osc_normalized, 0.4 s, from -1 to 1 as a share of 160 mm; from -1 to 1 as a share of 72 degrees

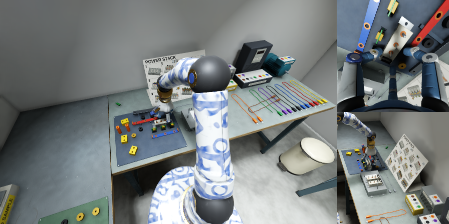R 523 48 46, 1 0 -100, 99 10 1, 54, tips 0 -35 147, 30 18 146, -30 17 146. Base. Camera 16 135 690, 64 -13 -76, -20 -98 0

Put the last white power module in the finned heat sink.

[0.002, -0.004, -0.084, 0.000, 0.000, 0.000, 0.25, 0.000, 0.000, 0.000, 0.000, 0.000, 0.000, 0.000, 0.000, 0.000, 0.000, 0.000, 0.000]
